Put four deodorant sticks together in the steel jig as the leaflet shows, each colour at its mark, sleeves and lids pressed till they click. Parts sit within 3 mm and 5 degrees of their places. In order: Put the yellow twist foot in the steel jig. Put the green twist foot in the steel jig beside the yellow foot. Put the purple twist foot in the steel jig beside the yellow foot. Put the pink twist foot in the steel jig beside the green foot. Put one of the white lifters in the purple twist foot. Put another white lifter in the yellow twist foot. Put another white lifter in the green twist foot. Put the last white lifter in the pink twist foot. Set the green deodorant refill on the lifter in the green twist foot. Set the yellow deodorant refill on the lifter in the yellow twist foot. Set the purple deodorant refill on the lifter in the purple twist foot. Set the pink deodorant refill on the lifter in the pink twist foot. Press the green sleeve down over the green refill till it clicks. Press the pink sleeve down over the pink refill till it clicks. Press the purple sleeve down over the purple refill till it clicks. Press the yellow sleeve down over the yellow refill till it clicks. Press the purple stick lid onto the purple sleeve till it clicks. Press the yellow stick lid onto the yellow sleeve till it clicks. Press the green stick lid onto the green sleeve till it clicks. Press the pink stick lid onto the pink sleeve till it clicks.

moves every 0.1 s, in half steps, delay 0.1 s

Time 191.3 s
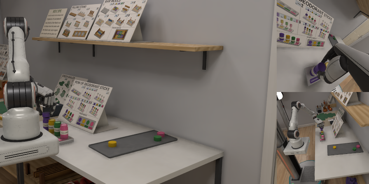C511 R363622735503600501600497500022t520536676i521595677m509564589r486561579l469560572e357500649

R502522498t503530491
R500520498
R500516498
R500512498
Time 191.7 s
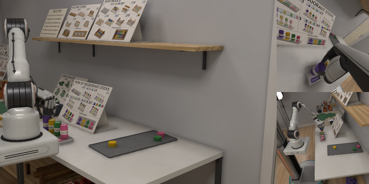C511 R363627735502600501600498500021t520537676i522595678m509564590r486561579l469560572e357502651

hold
hold
R502504498t503522494i503477493
R504500500t501508498i501492498
R504500500t500499500i500501500
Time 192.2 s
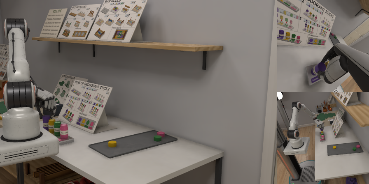C511 R363627735502600501600498500021t520537676i522595678m509564590r486561579l469560572e357502651

Rt500499500
R502498498t500499500i500502500
Rt500499500i500502500
R500496500t500495500i500506500m500499502r500499502l500499502
R500490500t501494500m500499508l500500504
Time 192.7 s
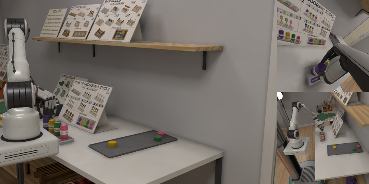C511 R364627735502600501600498500025t520534676i522598678m509564590r486561579l469560572e357502651

R502470498t501496501i499504500m500497511r500497508l500498505
R508452494m500498510r500498505l501497508
R535450480500502500500m500500507r500496506
R564462464500504500500t501501500m500501505r500497505l501500504
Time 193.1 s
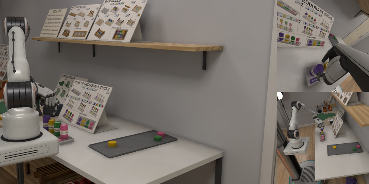C511 R364621735502600501600498500032t520529677i521603678m509561600r486558586l469557578e358499648

R584484453500504500500l501500502
R587502451500504500500r500500503l501500502
R589512451500506498500r500501502
R591514449500506498500r500501502l500499502
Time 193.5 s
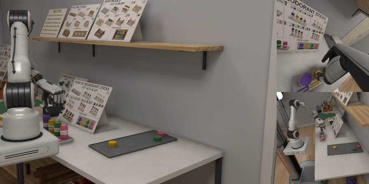C511 R381617726501600501600499497031t521530677i521603678m509562605r486555591l470556583e366492640

R591514449498506498500
R591514451498506498500r500501502
R589516451500506498500
R589514449500506498500
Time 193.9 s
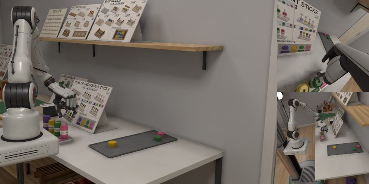C511 R401621715501600501600499493031t521530677i521603678m509562605r486556593l469555585e373489634

R591514449500506496500
R591514451500506496500
R591516451500506498500
R589514451500506498500
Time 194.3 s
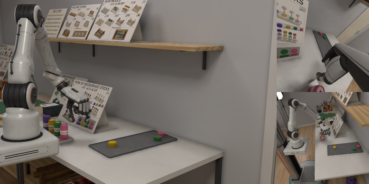C511 R421624704502600501599499489031t521530677i521603678m509562605r486557594l469555585e379487630

R589514449500506496500
R589514451500506496500
R591516451500506496500
R589514451500506496500
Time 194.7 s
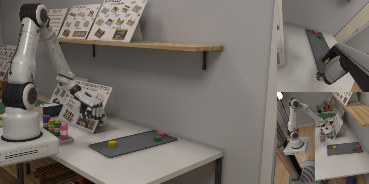C511 R440628693501600501599499485031t521530677i521603678m509562605r486557594l469555585e386487628

R589518449500506496500
R584522453
R566532464500504496500
R545538475
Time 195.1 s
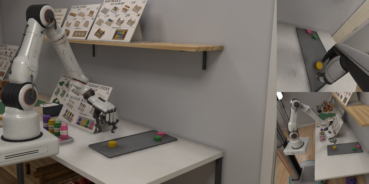C511 R460632683502600500598498482031t521530677i521603678m509562605r486557594l469555585e394488628

R521532487
R506522496
hold
R500502500
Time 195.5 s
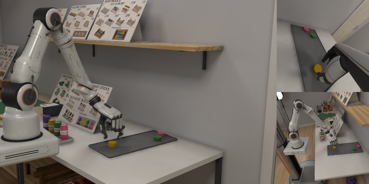C511 R466639679502600500598498481031t521530677i521603678m509562605r486557594l469555585e399491632

hold
hold
R498518500
R498536500
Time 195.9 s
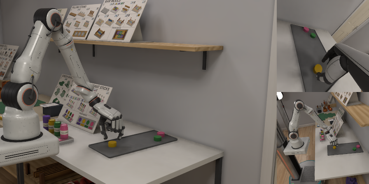C511 R466640680503600500598497480031t521530677i521603678m509562605r486557594l469555585e399491632

R498534500
R500522500
R500510498
hold
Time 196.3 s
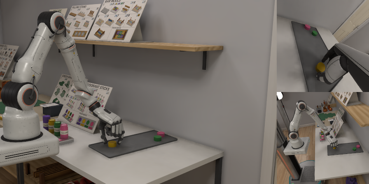C511 R466646680503600500598497480031t521530677i521603678m509562605r486557594l469555585e402495637

hold
hold
Rt500505500i500495500
hold
Rt500505500i500495500
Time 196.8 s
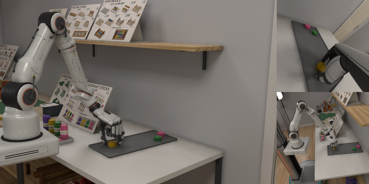C511 R466647680503600500598497480030t521531677i521603678m509562605r486557594l469555585e402495637

Rt500504500i500495500
Rt500504500i500495500
Rt500500499i500499500
Rt501507498i501492498m500500498r500500498l501500498
Rt501515496i502485496m500499495r500500496l501501496
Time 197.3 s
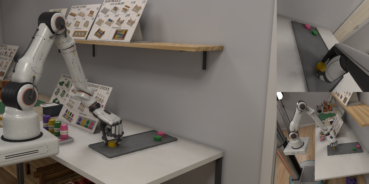C511 R466647680503600500598497480023t521536677i521598679m509562605r486557594l469555585e402495637

Rt501520496i502481495
Rm500500495r500500496l501501496
R490490503i502481495m500500495r500500496l501501496
R473476512t502519495r500500496
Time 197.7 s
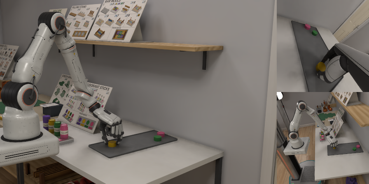C511 R466647680503600500598497480020t521537676i521596678m509561600r486557590l470556581e402495637

R451466521m500500496r499501496l500501497
R428462530m500500496r499501496l500501497
R414460537
R410460539m500501496r500501496l500501497
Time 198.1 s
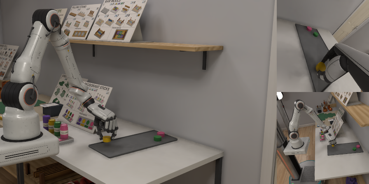C511 R456640685504600501598496480020t521537676i521596678m510562594r486557585l470558576e395491635

R408462541
R408466541m500501497r500502497l500501497
R410466539m500502498
R410464541
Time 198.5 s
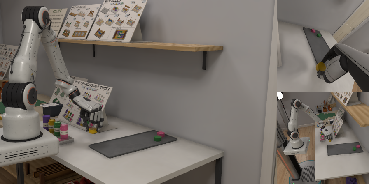C511 R436632694505600500598495480021t521537676i521596678m510563590r486558581l469559573e385489633

R408464541r499502499
R408466541
R410466539
R410464539
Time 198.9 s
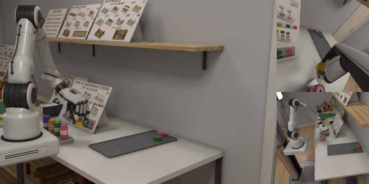C511 R416624703505600501598496480022t521537676i521596678m510564589r486560579l469559572e377488633

R410466541
R406470543
R406476541
R408484541
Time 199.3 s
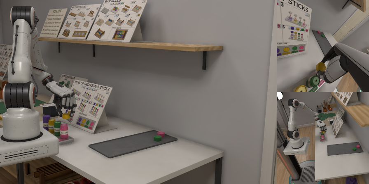C511 R395617713504600500598496480022t521537676i521596678m510564589r485561579l469559572e371489635

R418500539
R434520532
R457530518
R480528507
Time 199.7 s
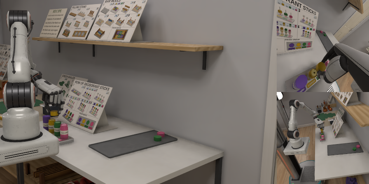C511 R378617721504600500598496480022t521537676i521596678m510564589r485561579l469559572e364494642

R496516502
R500506498
hold
hold
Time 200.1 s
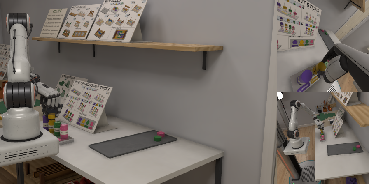C511 R375621722503600500598497480022t521537676i521596678m510564589r485561579l469559572e362496645

R502500500
hold
hold
hold
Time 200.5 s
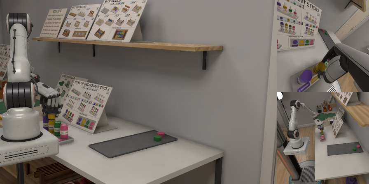C511 R375621722503600500598497481022t521537676i521596678m510564589r485561579l469559572e362496645

R500502498498500502500t503527492i504473492
R500508500496500502500t503529491i505471491
R500512500t503530491i505470491
R500514500
R500518498
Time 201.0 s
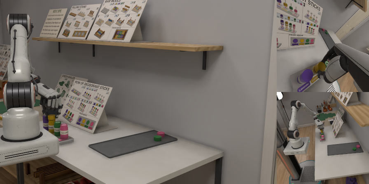C511 R375623723502600498598498481021t521538676i522596678m510564589r485561579l469559572e362497646

R500520498
R500520498
R500516500
hold
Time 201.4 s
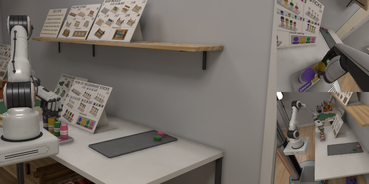C511 R375627723502600498598498481021t521538676i522596678m510564589r485561579l469559572e362498648

hold
R502504498t503523494i503477494
R504498498t501508498i501492498
Rt500499500i500501500
Rt500499500i500501500
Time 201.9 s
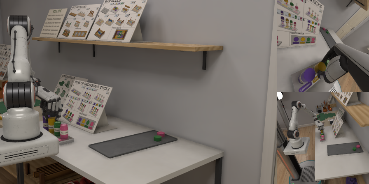C511 R375627723502600498598498481022t520538676i521596678m510564589r485561579l469559572e362498648

R502498498t500499500i500502500
Rt500499500i500502500
R500496498t500495500i500505500m500499503r500499502l500499502
R500490498t501494500m500499508r501496504
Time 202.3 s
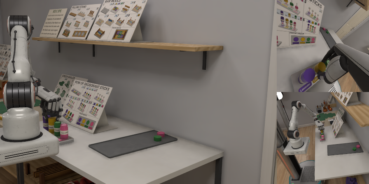C511 R375627723502600498598498481026t520535676i521599678m510564589r485561579l469559572e362498648

R500470498m499499508r500497509l501497507
R506450498m499500509r500499506l501498504
R532446496t501500500m499499508r500500504l501498508
R564456492m500498506r500500503
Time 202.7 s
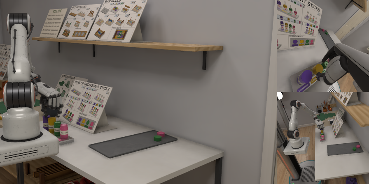C511 R376620723502600499598498481032t521529676i521603678m509563599r486558587l469556578e363496645

R588482489500500500500m500499505l501499506
R600504488r500500503
R603514486r500500503
R603514486r500500503
